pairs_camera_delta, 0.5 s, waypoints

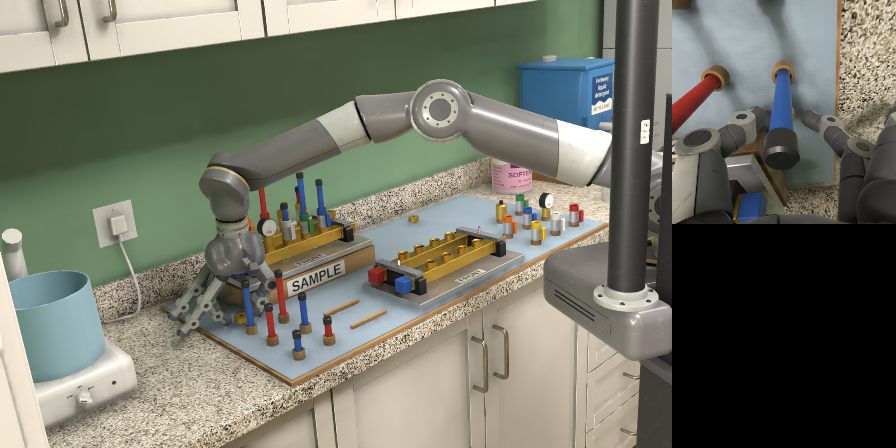R -188 171 1400, 3 90 43, -90 21 -38, 40, tips 0 -32 175, 30 122 160, 0 31 178, -30 124 158. Camera 1502, -9 -95 -31

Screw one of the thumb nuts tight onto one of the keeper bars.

position x=+1 y=+4 z=+1 rotation rx=+0.0 ry=+0.0 rz=+0.0 grip=-12 thumb thumb_x=+0 thumb_y=+4 thumb_z=-1 index index_x=+0 index_y=+3 index_z=-3 middle middle_x=+0 middle_y=-7 middle_z=-2 ring ring_x=+0 ring_y=+1 ring_z=-1
